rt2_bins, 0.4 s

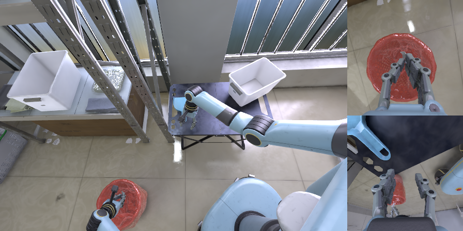R 593 -135 438, -8 29 -95, -97 -25 0, 46. L 581 376 361, 31 -26 -91, -85 -50 -15, 2. Camera 310 131 1287, 40 -26 -88, -69 -72 -9

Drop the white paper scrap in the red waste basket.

0 128 128 128 128 128 128 142 129 161 107 140 131 132 255
